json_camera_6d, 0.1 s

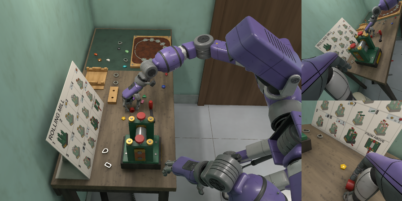R -93 42 1414, 8 85 53, -97 18 -15, 18, tips 15 23 125, 15 69 125, 7 43 74, -10 40 66. L 109 247 884, 1 67 74, 75 49 -45, 96, tips 15 12 123, 21 -106 124, 4 -106 125, -13 -107 122. Base. Camera 1095, -1 -67 -74
{"right": {"position": [-0.093, 0.042, 1.414], "rotation": [0.220, 0.502, -0.837, -0.973, 0.179, -0.148], "gripper": 0.018, "thumb": [0.015, 0.023, 0.125], "index": [0.015, 0.069, 0.125], "middle": [0.007, 0.043, 0.074], "ring": [-0.010, 0.040, 0.066]}, "left": {"position": [0.109, 0.247, 0.884], "rotation": [0.661, -0.561, 0.498, 0.750, 0.489, -0.446], "gripper": 0.096, "thumb": [0.015, 0.012, 0.123], "index": [0.021, -0.106, 0.124], "middle": [0.004, -0.106, 0.125], "ring": [-0.013, -0.107, 0.122]}, "base": [0.000, 0.000, 0.000]}

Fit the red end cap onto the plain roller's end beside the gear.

{"right": {"position": [-0.094, 0.040, 1.415], "rotation": [0.188, 0.216, -0.958, -0.972, 0.177, -0.151], "gripper": 0.019, "thumb": [0.015, 0.023, 0.125], "index": [0.015, 0.069, 0.125], "middle": [0.007, 0.043, 0.074], "ring": [-0.010, 0.040, 0.066]}, "left": {"position": [0.109, 0.247, 0.884], "rotation": [0.661, -0.561, 0.498, 0.750, 0.488, -0.446], "gripper": 0.096, "thumb": [0.015, 0.012, 0.123], "index": [0.021, -0.106, 0.124], "middle": [0.004, -0.106, 0.125], "ring": [-0.013, -0.107, 0.122]}, "base": [0.000, 0.000, 0.000]}
